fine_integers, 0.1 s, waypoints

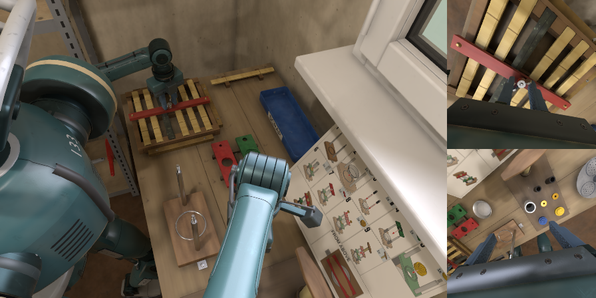R 416 -18 272, 0 0 -100, 0 -100 0, 110. L 171 533 62, 0 1 -100, 76 65 1, 29. Base. Camera 364 -245 845, 0 60 -80, 100 2 1
41615,-1790,27245,-31415,5,1,11000,17091,53308,6212,13234,28491,95,2926,0,0,0

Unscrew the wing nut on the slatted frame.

41607,-1789,27196,-31416,5,3,11000,17104,53282,6127,9022,30058,204,2908,-27,-7,1
